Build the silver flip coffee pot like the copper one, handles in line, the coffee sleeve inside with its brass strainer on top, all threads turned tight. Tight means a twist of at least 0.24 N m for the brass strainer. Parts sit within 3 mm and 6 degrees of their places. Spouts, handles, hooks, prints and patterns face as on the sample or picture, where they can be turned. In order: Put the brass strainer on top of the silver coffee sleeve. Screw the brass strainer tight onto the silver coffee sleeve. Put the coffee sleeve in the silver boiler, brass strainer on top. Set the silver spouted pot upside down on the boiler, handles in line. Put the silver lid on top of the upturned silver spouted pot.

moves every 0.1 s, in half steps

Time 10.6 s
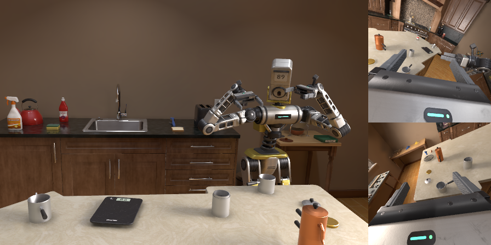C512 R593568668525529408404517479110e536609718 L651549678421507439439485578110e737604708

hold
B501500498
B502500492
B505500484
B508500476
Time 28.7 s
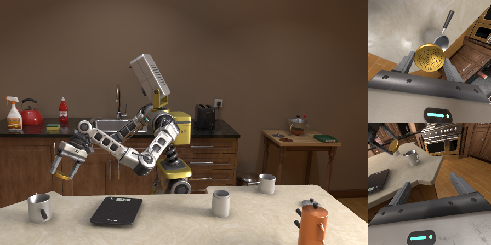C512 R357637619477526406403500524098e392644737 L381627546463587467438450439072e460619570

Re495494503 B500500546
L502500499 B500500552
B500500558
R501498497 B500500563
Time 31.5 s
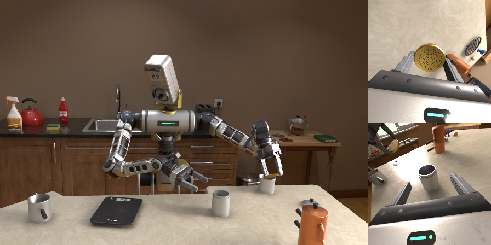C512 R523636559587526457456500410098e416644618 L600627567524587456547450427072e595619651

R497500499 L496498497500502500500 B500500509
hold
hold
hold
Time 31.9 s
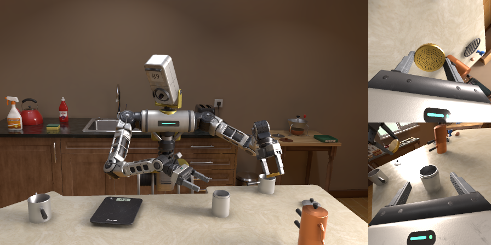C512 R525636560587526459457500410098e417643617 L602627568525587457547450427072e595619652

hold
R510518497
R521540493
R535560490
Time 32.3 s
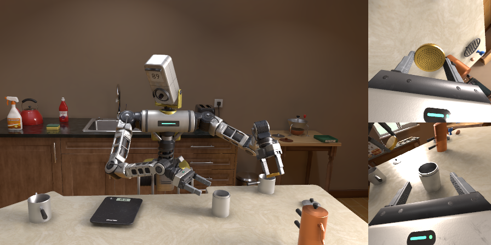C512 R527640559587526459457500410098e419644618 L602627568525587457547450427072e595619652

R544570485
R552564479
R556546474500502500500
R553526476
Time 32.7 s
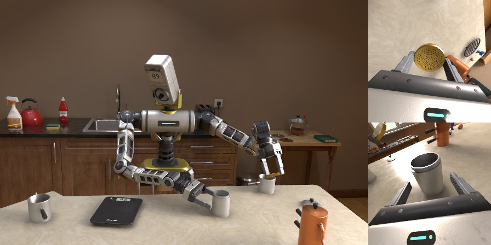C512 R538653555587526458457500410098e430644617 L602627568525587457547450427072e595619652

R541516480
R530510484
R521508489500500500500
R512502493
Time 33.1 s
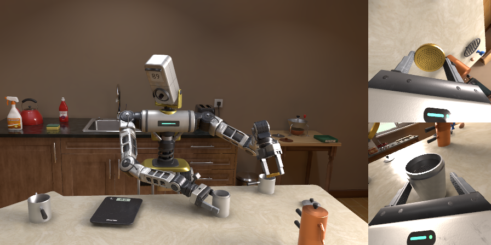C512 R546656552587526458457500410098e438640615 L602627568525587457547450427072e595619652

hold
hold
R500500500500500500460
R500500500500500500460
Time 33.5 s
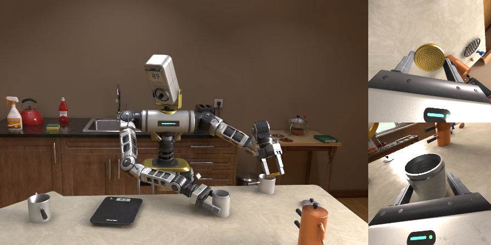C512 R546656551587526458457500410073e438639615 L602627568525587457547450427072e595619652

R500500500500500500460
R500498500500500500490
R500498500500500500490
R500500500500500500490
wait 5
R501480502 L479498500499500503500e502494499
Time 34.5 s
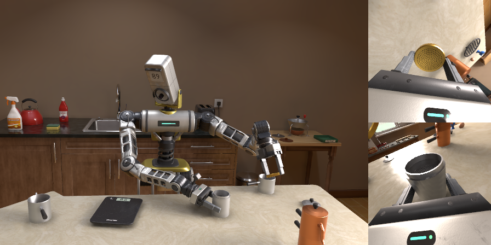C512 R546656551587526458457500410073e438639615 L602627568525587457547450427072e595619652

R498458501497500499500 L453496498498500505500e500492496
R490444499493502499500 L427492499499498510500e492498486
R482446496486504499500 L410490497498498513500e490496481
R475460495477506499500 L401490497498498513500e485498476
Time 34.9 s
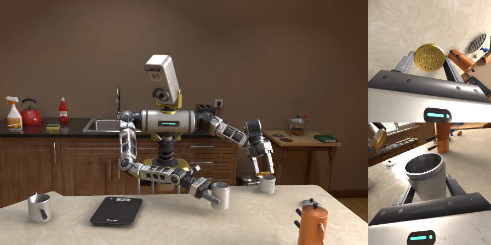C512 R544646551587523456455495411073e436640615 L588625568520587455551452429072e594618650

R470478496470506500500 L399490498496498514500e477502469
R467494498469508501500 L396492497497498515500e469508464
R466500496466508500500 L395490495497498515500
R466504496466508500500 L396490497498498513500
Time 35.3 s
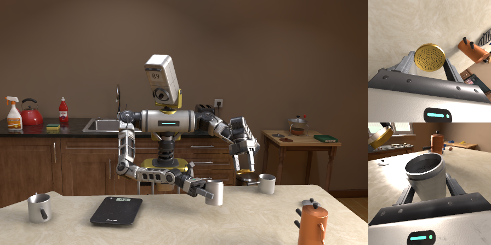C512 R537643550584512447451475417073e432646620 L566623567511588453557456431072e588619642

R466504496468506499500 L398490496498498513500
R469504497470506500500e488530529 L398490496497498515500
R474502498475506500500 L398490496497498515500
R484502500484504500500 L399490498498498513500
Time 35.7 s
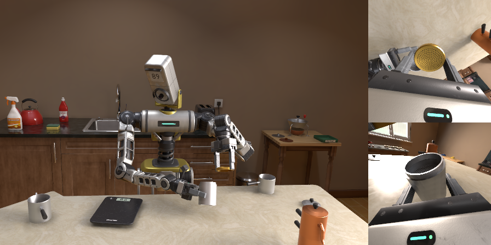C512 R531644549582501442447460425073e429652625 L547622566504588452562460433072e578621633

L407492496498500513500
L433500493499500510500
L459510491498500505500
L481510494
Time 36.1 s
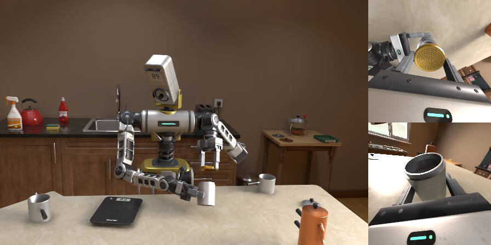C512 R530644549581498441446456428073e429652626 L529621564498587451565464434072e570621628

L495504498498500501500
L500500500
hold
hold
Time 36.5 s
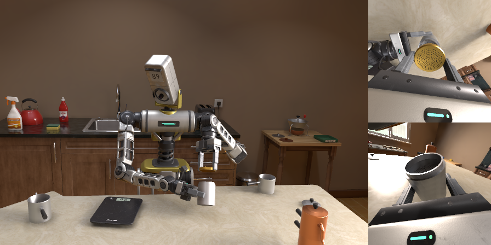C512 R530644549581498441446456428073e429652626 L528622564498586450566464434072e569622628

L499516489
L497534481
L497542477
L498536479
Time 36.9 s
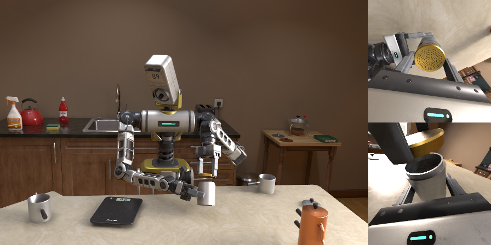C512 R530644549581498441446456428073e429652626 L528628560498587450566464434072e569624629

L499528485
L499522489
L500516491
L500514491501506497500
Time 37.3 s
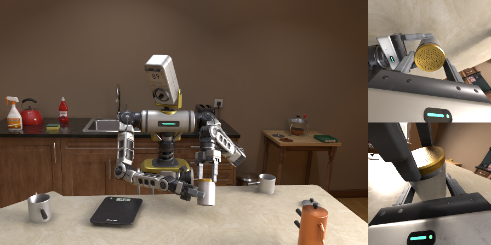C512 R530644549581498441446456428073e429652626 L528633558498587450565464434072e568626629

L499510494499540478500
L500504496497576456500
L501502497496594446500
L502502499495598444500
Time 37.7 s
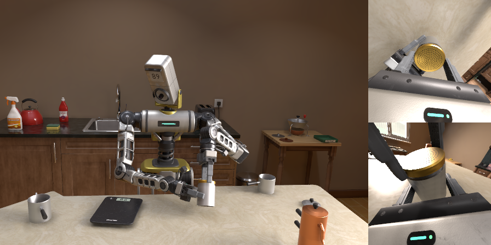C512 R529645549581499441446457428073e429652626 L527634557497587450509451413072e572622630

L502502499494598442500
L499502498494598442500
L499502498496598443500
L501502497496598443500
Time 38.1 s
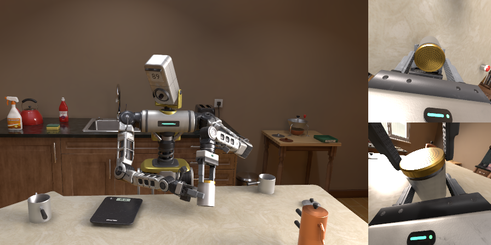C512 R529645549581499441446457428073e429652626 L527634557497587450433462437072e576615630

L502502499495600444500
L502502499495600444500
L499502498495598441500
L499502498495598441500
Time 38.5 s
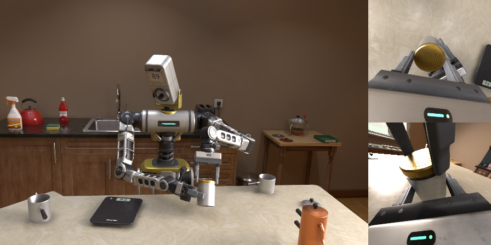C512 R529645549581498441446457428073e429652626 L527634557498586450400498501072e579610630

L501502497496600443500
L502502499495600444500
L501502497495598444500
L499502498495598444500
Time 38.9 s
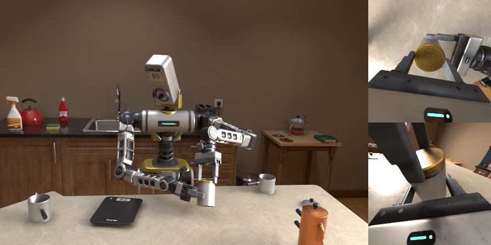C512 R529645549581499441446457428073e429652626 L527634557497586450433535565072e581604631

L499502498495598441500
L499502498495598441500
L499502498495598444500
L501502497495600444500
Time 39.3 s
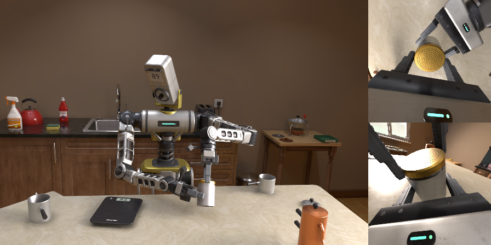C512 R529645549581499441446456428073e429652626 L527634557497587450509550586072e582600631

L502502499496600443500
L499502498496598443500
L499502498495598444500
L500502500495600444500
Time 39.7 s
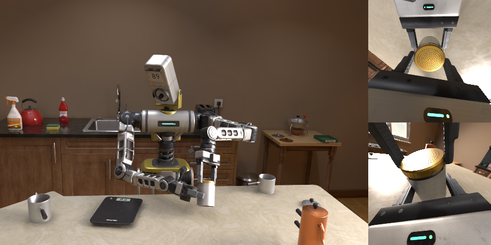C512 R529645549581499441446456428073e429652626 L527634557497587450579533551072e583596631

L500502500496600443500
L499502498495598441500
L499502498496598443500
L501502497496592447500
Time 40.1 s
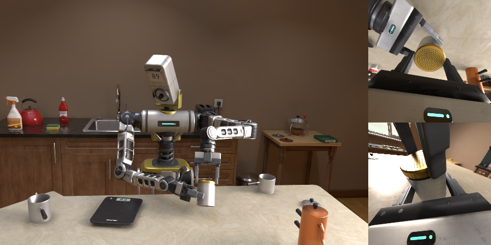C512 R529645549581499441446457428073e429652626 L527634557497587451598494484072e583592632

L502502499497560465500
hold
hold
hold
L499502498500500500513
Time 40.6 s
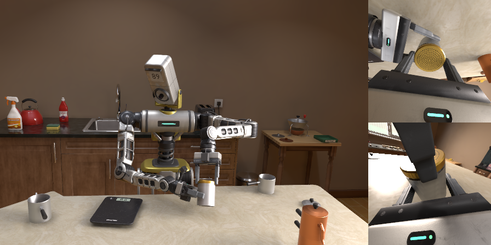C512 R530645549581498441446457428073e429652626 L527634557497587450593484467072e583591632

hold
hold
hold
L501500502501478511500
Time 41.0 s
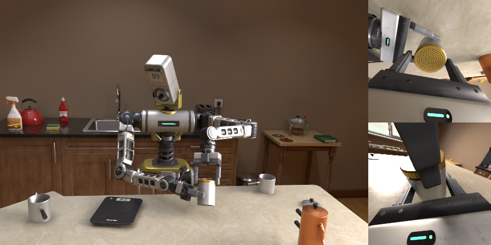C512 R530644549581498441446456428073e429652626 L527634557497587450593484467085e583591632

L501500502502440533500
L500500500503414551500
L500498500504404557500
L501498502505402556500
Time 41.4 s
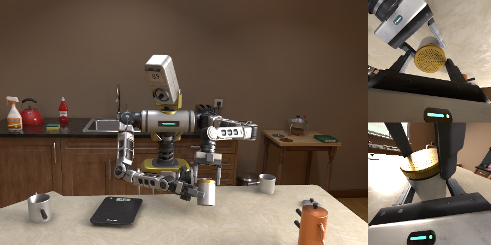C512 R530644549581498441446456428073e429652626 L527634557497587450599510511085e583594632

L500498500505402556500
L500500500503402555500e500510500
L500500500503402555500
L500500500504402557500
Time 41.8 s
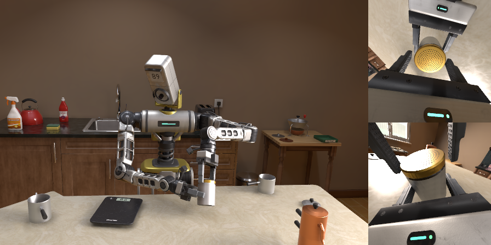C512 R530644549581498441446456428073e429652626 L527634557497587450556543571085e583597631

L500498500504402557500
L500500500504402557500
L498498501504404557500
L499500503505404556500
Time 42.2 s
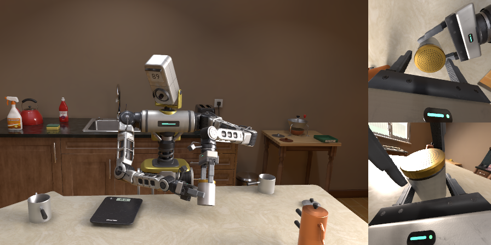C512 R530644549581498441446456428073e429652626 L527634557497586450466546582085e582601631

L500498500504402554500
L500500500504402554500
L500500500504402557500
L501500502504402557500
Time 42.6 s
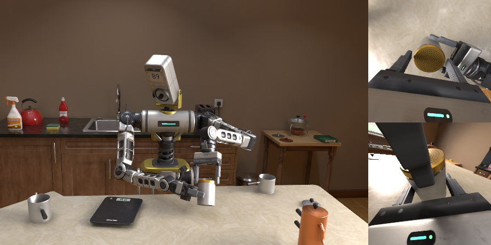C512 R530644549581498441446456428073e429652626 L527634557497587450408517535085e581606631

L500498500503402555500
L498500501504402554500
L498500501505402556500
L500498500504402557500
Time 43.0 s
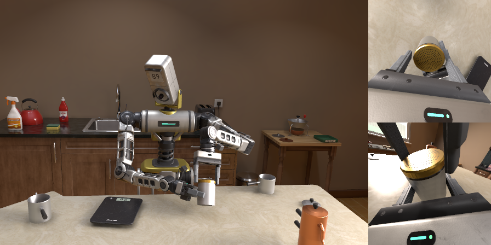C512 R530644549581498441446456428073e429652626 L527634557497587450405482473085e578611630

L500500500504402557500
L501500502504402554500
L500500500504402554500
L500498500503402555500
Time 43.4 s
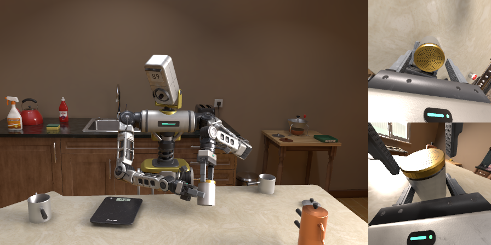C512 R530644549581498441446456428073e429652626 L527633557498587450470452418085e575617630

L500500500504402557500
L500500500503424544500
L500500500502462521500
hold
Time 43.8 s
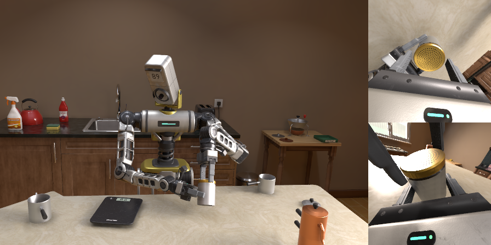C512 R530644549581498441446456428073e429652626 L527633557498587451530453417085e572622629

hold
L500500500500502500460
L500500500498500501460
L500500500500500500460
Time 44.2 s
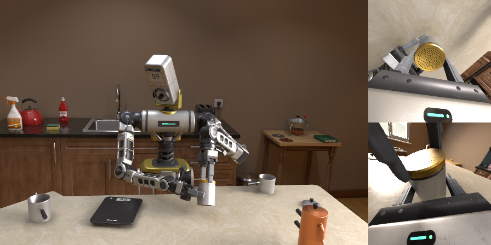C512 R530644549581498441446456428073e428652626 L527633557497587450530453417072e572622630

L502500499500500500490
L500500500499500498490
L500500500499500498490
hold
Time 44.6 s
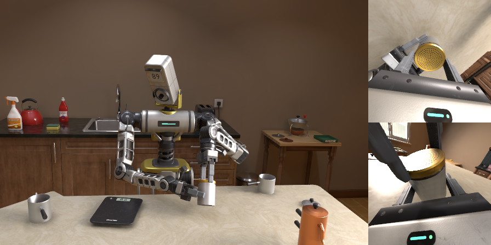C512 R530644549581498441446456428073e429652626 L527633557498587450530453417072e572622629

hold
hold
hold
L500500500498538479500
L502500499495576457500
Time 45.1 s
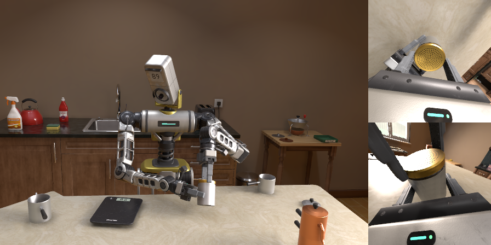C512 R530644549581498441446456428073e429652626 L527633557497587450509451413072e572621630

L502500499495592448500
R500498500502500499500 L500498500496592446500
L500498500496592446500
L500500500495592448500
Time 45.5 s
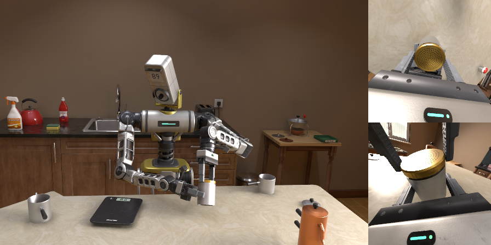C512 R530644549581498441446456428073e429652626 L527633557498587450436460434072e577615630

L500500500495592448500
L500500500496594446500
L499500498496594446500
L499500498496594447500
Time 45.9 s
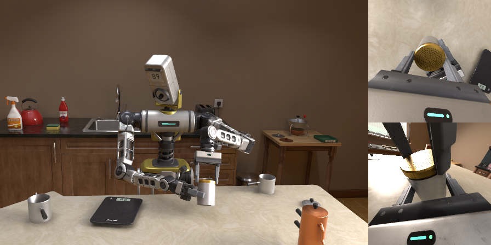C512 R530644549581498441446457428073e429652626 L527633557498587450402489485072e579609630

R501500502 L500500500495592448500
L500500500495592448500
L497500499496594447500
L497500499496594447500
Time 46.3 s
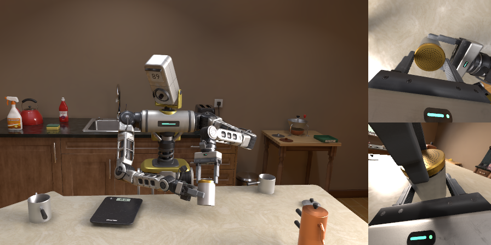C512 R530644549581498441446457428073e429652626 L528633557497586450423530556072e581605631

L497500499496592447500
L498500501496592447500
L497500499496594447500
L497500499496594447500
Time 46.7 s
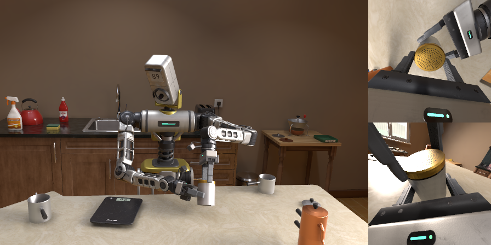C512 R530644549581498441446457428073e429652626 L528634557497587450481548585072e582600631

L498500501496594447500
L498500501496594447500
L498500501496594446500
L497500499496592446500
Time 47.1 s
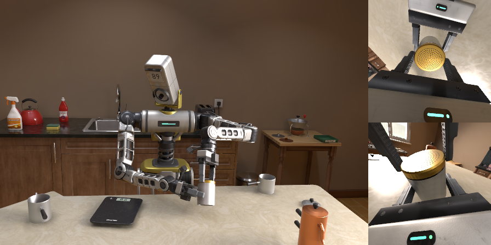C512 R530644549581498441446457428073e429652626 L528633557497587450564540566072e583596632

L498500501496592447500
L498502501496592447500
L500500500496594447500
L500500500496594447500
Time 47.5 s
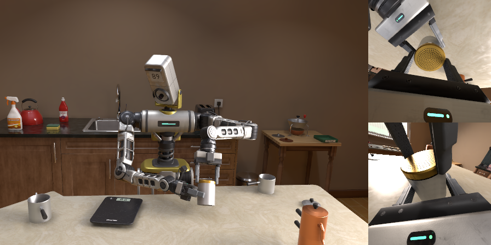C512 R530644549581498441446457428073e429652626 L528634557497587450600507506072e583593632

L500500500496592447500
L498502501496586450500
L500502500498556467500
L500500500
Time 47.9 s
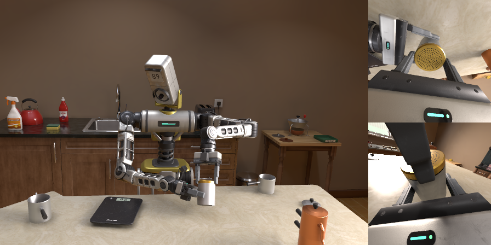C512 R530644549581498441446457428073e429652626 L527634557497587450588479458072e583591632

hold
hold
L500500500500500500512
hold
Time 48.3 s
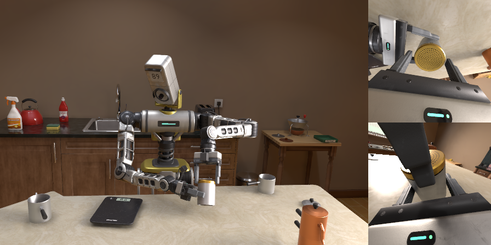C512 R530644549581498441446457428073e429652626 L527634557497587450588479458084e583590632

hold
hold
L501500502501480511500
L500500500502444533500
L500500500503418548500e499510498
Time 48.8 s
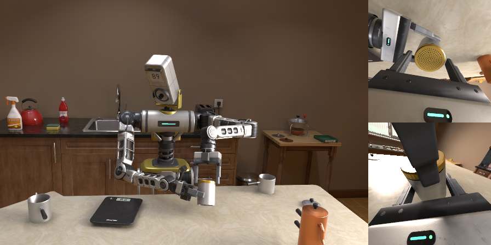C512 R530644549581498441446457428073e429652626 L527634557497587450596489475084e583591632

L500500500504410553500
L500500500504408553500
L500500500504408553500
L500498500504408553500
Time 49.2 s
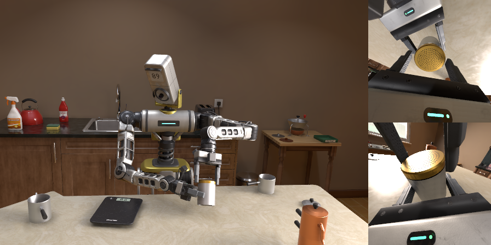C512 R530644549581498441446457428073e429652626 L527634557497587450588526540084e583594632

L500500500504408553500
L500500500504408553500
L500500500504408553500
L500500500504408553500
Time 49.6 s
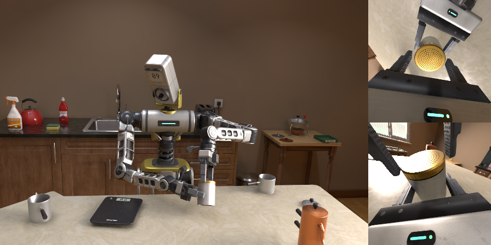C512 R530644549581498441446457428073e429652626 L528633557497587450538547580084e583598631

L498500501504410554500e501514502
L498500501504410553500
L500498500504408553500
L500500500504408553500
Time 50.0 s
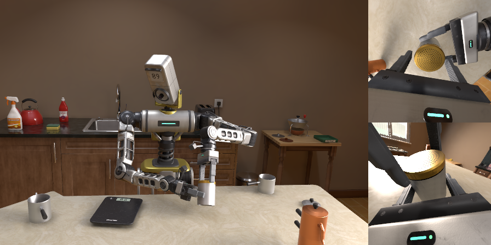C512 R530644549581498441446457428073e429652626 L527633557497586450462545581084e582602631

L500500500504408553500
L500500500504408553500
L500500500504408553500
L500500500504408553500
